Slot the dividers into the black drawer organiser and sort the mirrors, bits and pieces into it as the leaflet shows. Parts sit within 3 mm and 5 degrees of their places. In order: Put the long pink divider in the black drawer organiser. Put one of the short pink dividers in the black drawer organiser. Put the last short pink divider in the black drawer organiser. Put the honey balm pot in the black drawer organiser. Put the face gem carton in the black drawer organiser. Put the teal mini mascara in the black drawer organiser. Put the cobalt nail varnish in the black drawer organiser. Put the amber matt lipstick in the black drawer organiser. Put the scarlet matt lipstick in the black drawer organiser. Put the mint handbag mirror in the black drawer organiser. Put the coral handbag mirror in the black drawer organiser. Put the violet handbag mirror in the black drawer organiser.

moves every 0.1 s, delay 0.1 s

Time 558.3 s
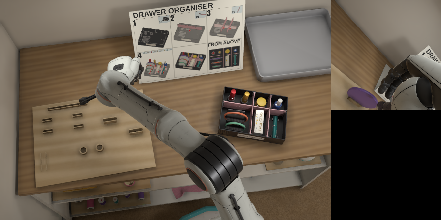C566 R462813411522598503483501599016t521548677i534585678m509585678r486557594l470556585e522704310

hold
R501499500501500501500
hold
hold
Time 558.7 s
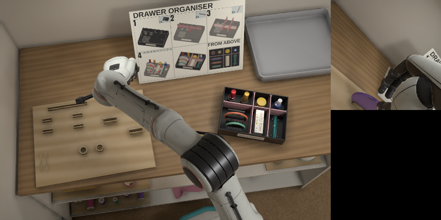C566 R460814411521598503483500598016t521548677i534585678m509585678r486557594l470556585e522704310

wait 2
R502499500
R503498500
R502498499
hold
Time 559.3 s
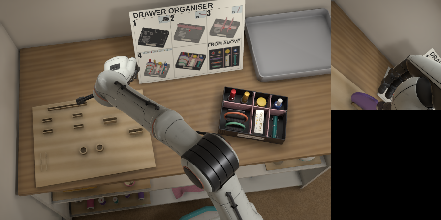C566 R461814411520598504483500598016t521548677i534585678m509585678r486557594l470556585e522704310

hold
hold
R500509499
R499518498500499500500
